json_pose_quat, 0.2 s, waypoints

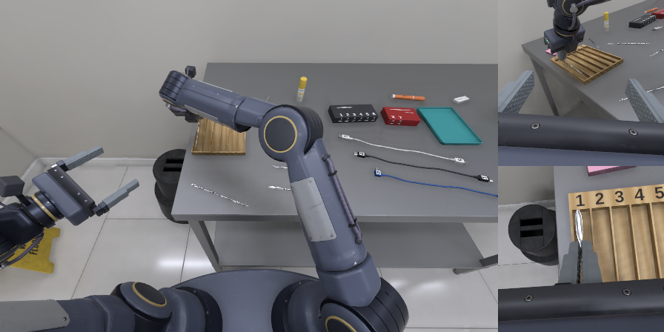R 648 138 49, 57 -4 -82, -6 -100 0, 3. L 348 280 156, 77 -62 -15, -63 -74 -24, 110. Camera 47 -2 541, 60 -3 -80, -5 -100 0
{"right": {"position": [0.648, 0.138, 0.049], "rotation": [0.012, 0.954, -0.030, 0.299], "gripper": 0.003}, "left": {"position": [0.348, 0.280, 0.156], "rotation": [0.140, 0.680, -0.335, 0.637], "gripper": 0.110}}

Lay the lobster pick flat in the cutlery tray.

{"right": {"position": [0.648, 0.136, 0.041], "rotation": [0.011, 0.954, -0.025, 0.298], "gripper": 0.000}}
